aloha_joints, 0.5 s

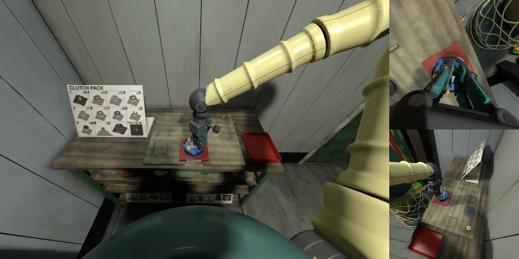R joints 135 30 48 131 -68 -56 41, 523 -69 913, 0 0 -100, -63 78 -1, 12. Torso joints 544. Base. Head -5 45. Camera 132 -8 1395, 71 -7 -71, -9 -100 0
[2.354, 0.532, 0.840, 2.292, -1.181, -0.983, 0.710, 0.10, 0.544, 0.000, 0.000, 0.000, -0.094, 0.783]

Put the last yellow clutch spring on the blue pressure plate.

[2.330, 0.510, 0.812, 2.295, -1.223, -0.944, 0.735, 0.07, 0.544, 0.000, 0.000, 0.000, -0.094, 0.782]
